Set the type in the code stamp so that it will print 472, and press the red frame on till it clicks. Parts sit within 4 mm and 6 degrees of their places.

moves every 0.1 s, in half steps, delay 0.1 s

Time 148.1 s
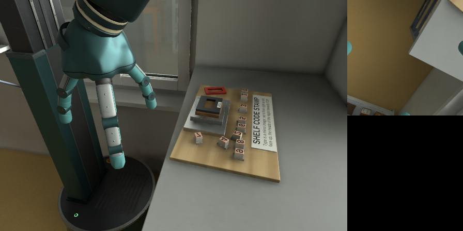C535 R475561324500600500597500478148t500416653i573542653m427542653e463495379

hold
R500494500e500494500
R500482500e500482500
R500470500e500472500
R500470500e500472500
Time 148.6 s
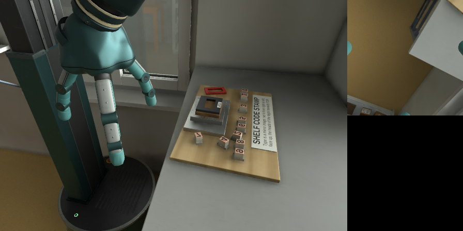C535 R475558324500600500597500478148t500416653i573542653m427542653e463494378

R500484502e500482500
hold
hold
hold
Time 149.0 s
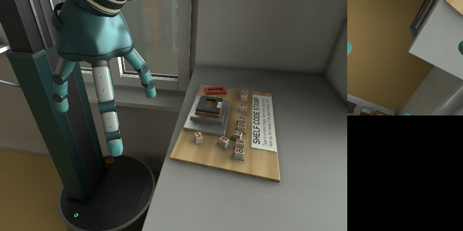C535 R475555324500600500597500478148t500416653i573542653m427542653e463490379

hold
R491514498498512498500t500502500i499499500m501499500
R481530496495522495500t500507500i494497500m506497500
R473542498495528495500t500512500i490494500m510494500
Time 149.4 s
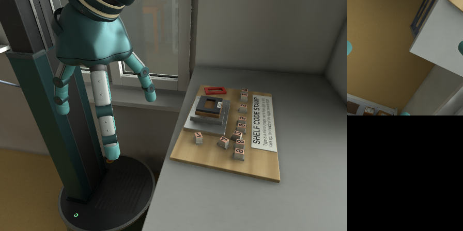C535 R474557324501600499596499472148t500417653i572542653m428542653e462489378

R467550501497532495500t500511500i490494500m510494500
R462556504497534497500t500509500i491495500m509495500
R457560509499534496500t500506500i491495500m509495500
R456556514500534498500t500504500i491495500m509495500
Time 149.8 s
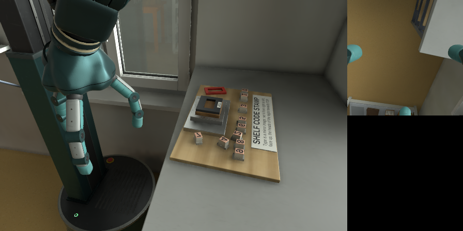C535 R466568324503600496587495451122t500430653i560535653m440535653e457495378

R454550514502536498500t500505500i491495500m509495500
R456542516503538497500t500506500i491495500m509495500
R456538516504538499500t500508500i490495500m510494500
R461540517502538500500t500508500i490494500m510494500
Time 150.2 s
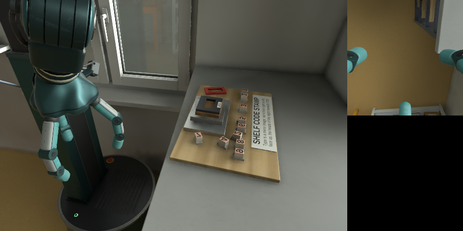C535 R456580327504600496568495426099t500438653i548528653m452528653e448502377

R465540518500538500500t500508500i490494500m510494500
R473538518500538502500t500508500i496498500m504498500
R481530514500540502500t500508500i496497500m504497500
R490518508498552502500t500508500
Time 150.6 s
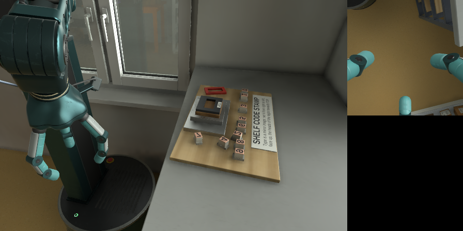C535 R450587331502600496547495412081t500447653i540523653m460523653e444506378

R495508503498564500500t500502499i495497499m505497499
R498500502498576502500t500514497i480488494m520488494
R500498502502586502500t500504500i499500500m501500500
R498498502504592499500t500511499i490494498m510494498
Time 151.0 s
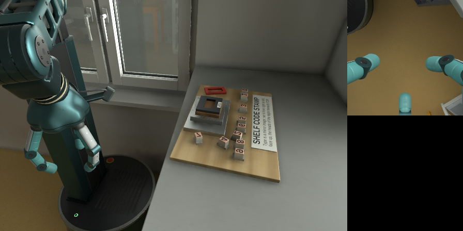C535 R449589331497600495491495401053t500459651i528516650m472516650e439507378

R498496502504596499500t500498501i510506502m490506502
R497500505504600499500i507504501m493504501
R499498504503602497500
R499498504503604497500
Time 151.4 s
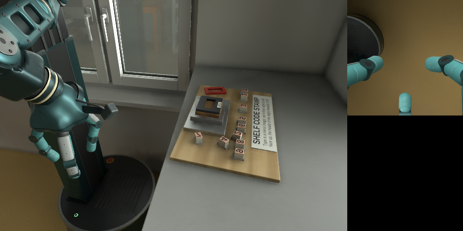C535 R449588332496600500433497426066t500458652i535520652m465520652e434516382

R497498505502606498500
R499498504502608498500
R499498504502608498500
R499498504501604496500
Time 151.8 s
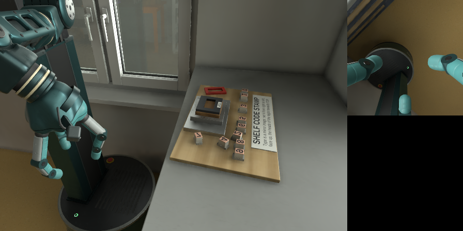C535 R449588333499600503400500495069t500457652i537522652m463522652e429530394

R499498504503600493500
R499498504503594493500
R499498504505588493500
R499500504506578490500
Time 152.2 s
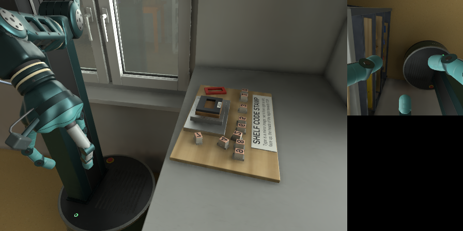C535 R449587333507600503427503568069t500457652i537522652m463522652e428541408

R497502505506568490500
R495512513508554490500
R491524524508542490500
R489526527508532490500
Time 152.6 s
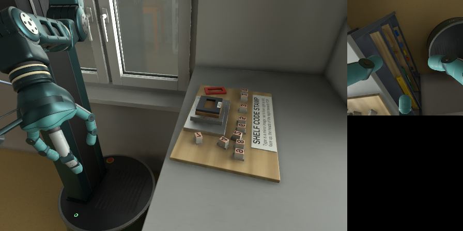C535 R448590336517599504461503592069t500457652i537522652m463522652e428545415

R491524524510526490500
R491518516507516492500
R494512510503508495500
hold
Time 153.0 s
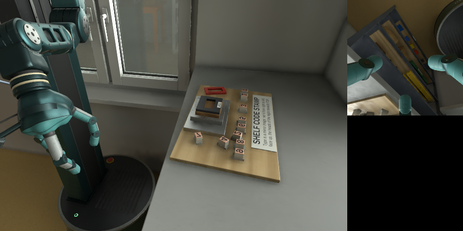C535 R446593340523597506474500596069t500457652i537522652m463522652e427546418

hold
hold
B502500503
B507500514
B514500529
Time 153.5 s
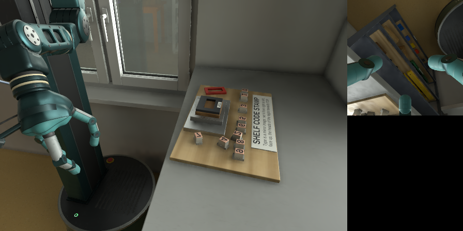C535 R446594340523597506474500597069t500457652i537522652m463522652e427546419

R506500501 B521501545
B527501557
R509502502 B532502565
B534502570
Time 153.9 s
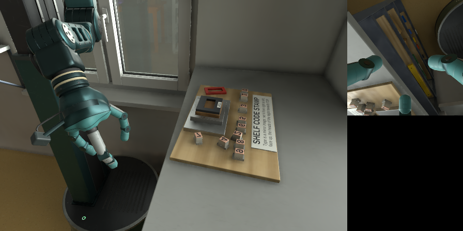C535 R468593344523597509463500593069t500457652i537522652m463522652e439547420

B535502573
B535502572
B533502568
B529502560
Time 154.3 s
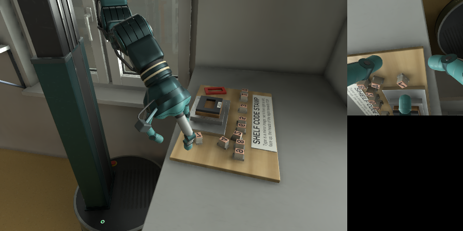C535 R506594358520597513444500583069t500457652i537522652m463522652e461547427

B524501549
B517501534
B510501520
R493498497
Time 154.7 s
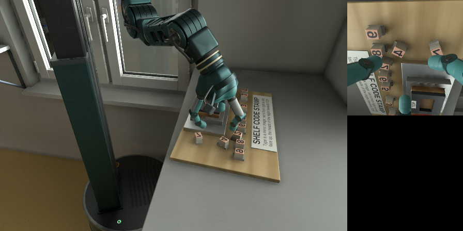C535 R532594374517597516431500573069t500457652i537522652m463522652e477547434

R493498495
hold
hold
hold
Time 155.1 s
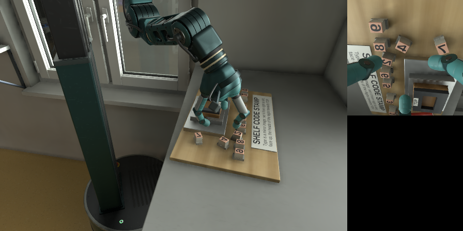C535 R531593374518597516431500572069t500457652i537522652m463522652e477546434

hold
hold
hold
Ri494497500m505497500 B500500500
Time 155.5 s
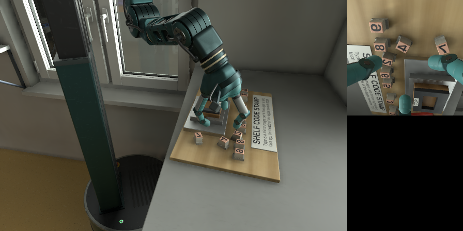C535 R532594374517597516431500572069t500457652i537522652m463522652e477546434

Ri491495503m509495503
Ri491495503m509495503
Ri490494502m510494502
Ri487492499m513493499
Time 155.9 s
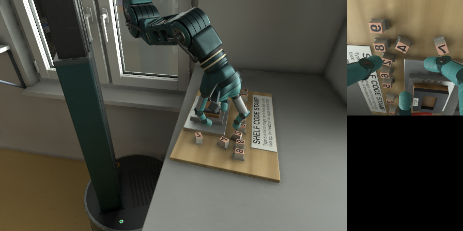C535 R532594374518597516431500572060t500457652i531518655m469518655e477546434

Ri486492498m514492498
Ri487492497m513492497
Rm509495498
Ri495497499
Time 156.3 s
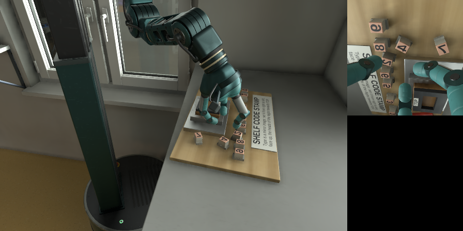C535 R532594374518597516431500572038t500457652i517510653m483510653e477546434

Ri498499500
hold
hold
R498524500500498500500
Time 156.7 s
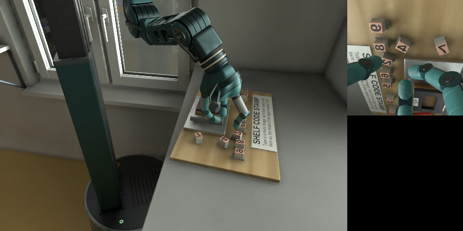C535 R532594374518597516431500572031t500457652i512507653m488507652e477546434

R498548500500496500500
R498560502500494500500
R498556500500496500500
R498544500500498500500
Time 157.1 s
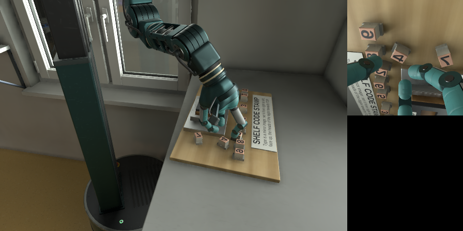C535 R531603374517597517429500570031t500457652i512507653m488507652e476547434

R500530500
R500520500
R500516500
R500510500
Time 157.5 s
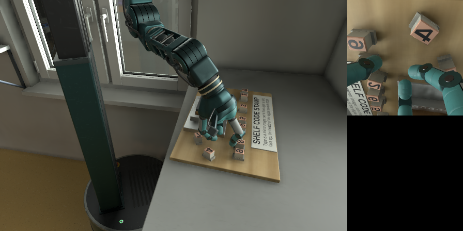C535 R531610374517597517429500570031t500457652i512507653m488507652e477546434

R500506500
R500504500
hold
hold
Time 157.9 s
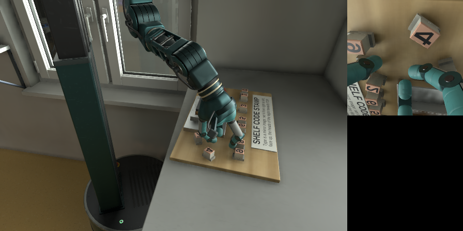C535 R531611374517597517429500570031t500457652i512507653m488507652e477546434

hold
R500492500
R500482500
R500474500
R498470498
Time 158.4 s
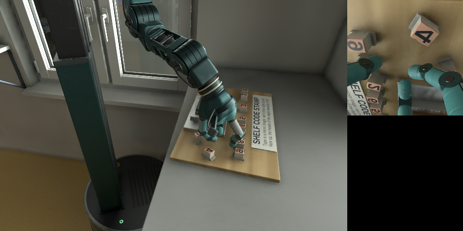C535 R531609374517597517429500570031t500457652i512507653m488507652e476546434

R485470487493500508500
R472474473487502515500
R464484465483504518500
R461494461481504518500
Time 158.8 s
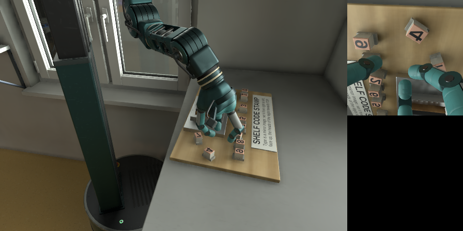C535 R527603370510599511429500571031t500457652i512507653m488507652e476547434

R467502468485502516500
R477508478490500510500
R487508486493500506500
R492506493
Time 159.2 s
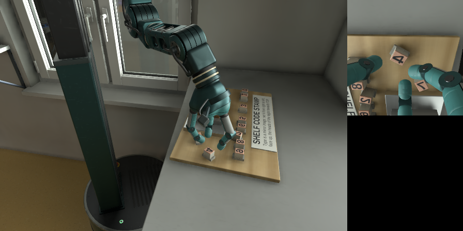C535 R520604364501600501430500572031t500457652i512507653m488507652e476547434

R498504498498500502500
hold
hold
hold
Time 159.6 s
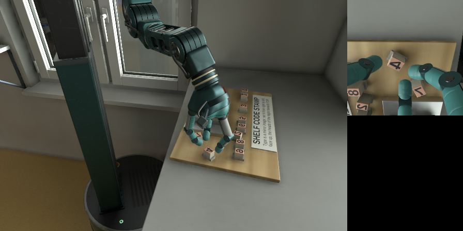C535 R520604363500600500430500572031t500457652i512507653m488507652e476547434

R500508502
R498516502
R498522502
R500522500
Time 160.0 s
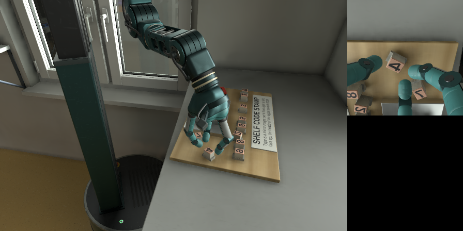C535 R520607364500600500430500572031t500457652i512507653m488507652e476547434

R500520500
R500514500
R500510500
R500506500
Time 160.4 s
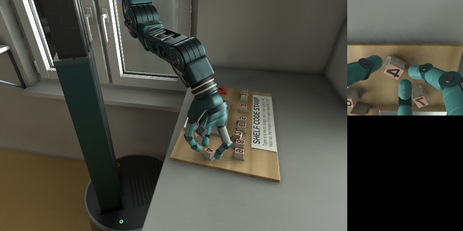C535 R520611364500600500430500572031t500457652i512507653m488507652e476547434

R500504500
hold
hold
hold
Rt500516500i492495497m508495497
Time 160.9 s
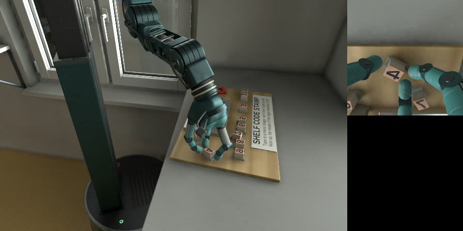C535 R520611364500600500430500572031t500457652i512507653m488507652e476546434

hold
Rt500513500m507496498
Rt500506500i495497498m505497499
Rt500509499i492496497m508496498
Rt500513498i489494495m510494496
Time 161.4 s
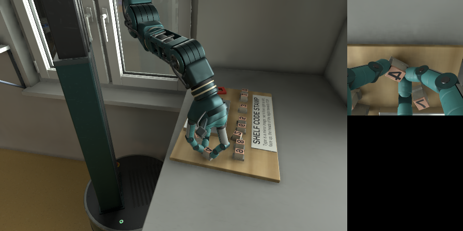C535 R520611364500600500430500572015t500469653i507504651m493504651e476546434

Rt500516496i487492493m513493493
Rt500518493i484491490m515492490
Rt500520491i483490488m515491489
Rt500521489
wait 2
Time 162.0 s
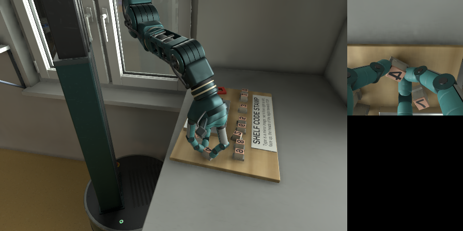C535 R520611364500600500430500572012t500470653i506504652m494504652e476547434

R500492500
R500484500
R502476500
R500468502
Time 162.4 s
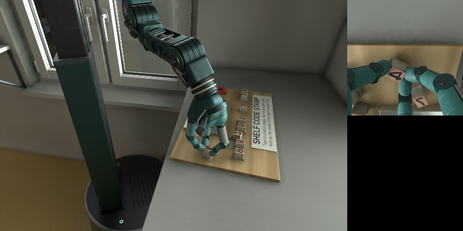C535 R520609364500600500430500572012t500470652i506504652m494504652e476547434

R501456512500492500500
R502450528502484502500
R507448552503478503500
R509450572505474505500
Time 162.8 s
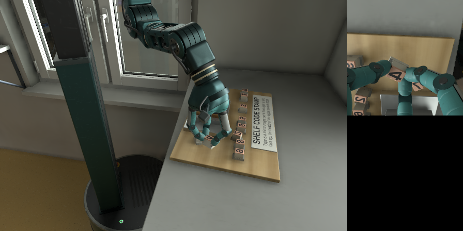C535 R520601366499600500426499568012t500470652i506504652m494504652e475547436

R510460584505472505500
R511470590503472505500
R512482594503472505500
R512490592505472505500
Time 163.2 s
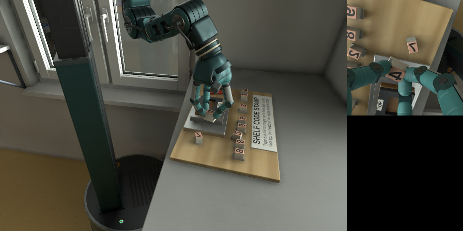C535 R522592383496600502415495552012t500470652i506504652m494504652e473550444

R509498582505474505500
R507504570503480505500
R507506552503486503500
R506506536502490502500
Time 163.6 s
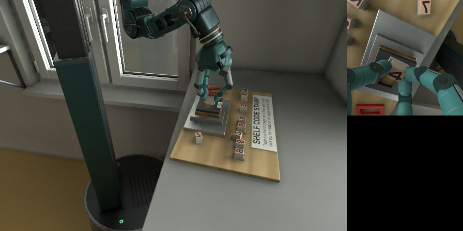C535 R524591401491600503407491535012t500470652i506504652m494504652e470552452

R502504520502492502500
R500504510
hold
hold
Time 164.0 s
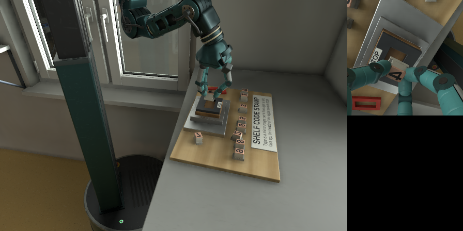C535 R525592406490599503405489529012t500470652i506504652m494504652e469552454

hold
R502510498498500502500
R502520498499498504500
R502522500
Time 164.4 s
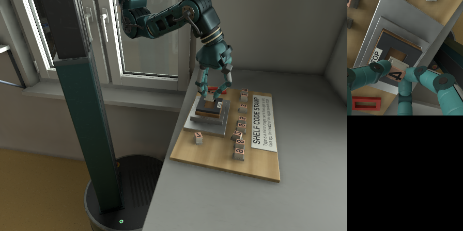C535 R525593406489599503405489529012t500470652i506504652m494504652e469552454

R502516500
R500512500
R500508500
R500506500
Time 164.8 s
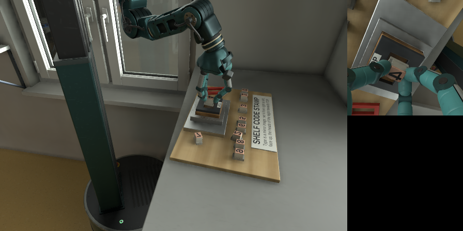C535 R525597406488599503405487529012t500470652i506504652m494504652e469552454

R500504500
R502504500500500498500
R502504500499500496500
R498504498499500494500
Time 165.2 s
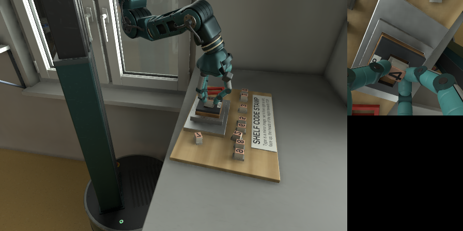C535 R525598406489599503405488529012t500470652i506504652m494504652e469552455

R496502499496500491500
R496504499496500489500
R496506499498500490500
R496508499499500494500
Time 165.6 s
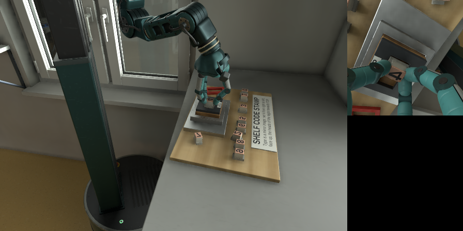C535 R525599406495600500404496529012t500470652i506504652m494504652e465553457

R498508498
hold
hold
R500500500
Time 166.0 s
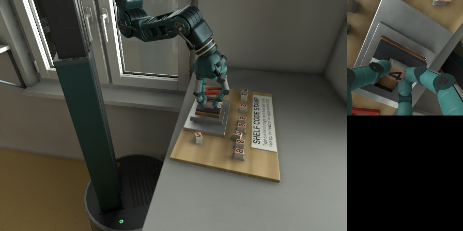C535 R524600405497600500404497529012t500470652i506504652m494504652e465553458

hold
Rt500487500i506504500m494504500
Rt500479499i509505500m491505500
Rm491505500
Rt500485499m495503501
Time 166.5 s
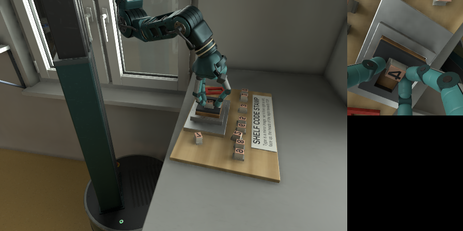C535 R524600405497600500404497529029t500457652i511506651m489506651e465553458

Rt500500501i501500501m500500501
Rt500506501i498499501
Rt500508501
hold
